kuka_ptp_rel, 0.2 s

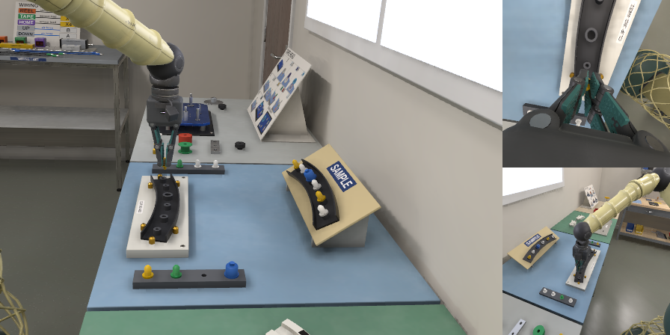R joints 125 8 57 100 -56 -62 -34, 662 140 961, 0 -1 -100, -95 -30 0, 6. Torso joints 573. Camera 1125 -989 1391, -20 92 -35, 97 23 6

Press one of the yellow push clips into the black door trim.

PTP_REL {A1 -0.66, A2 -1.73, A3 -0.07, A4 0.22, A5 -0.47, A6 1.33, A7 1.77}
GRIP(7.1)
SET_torso({t1 1.0})
